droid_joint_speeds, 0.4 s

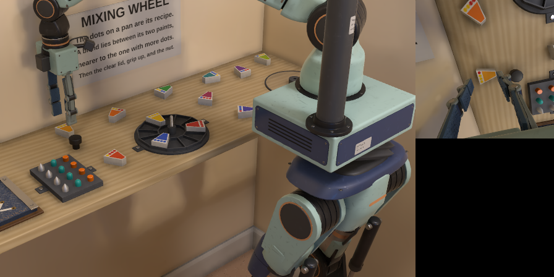R joints -29 64 6 59 -6 57 123, 583 345 64, 0 1 -100, -100 -2 0, 56. Torso joints 421. Base. Camera -773 1053 861, 65 -57 -51, -66 -75 1

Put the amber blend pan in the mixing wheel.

[-0.01, -0.02, -0.02, 0.09, -0.01, -0.09, 0.02, 0.59, 0.000, 0.000, 0.000, 0.000]
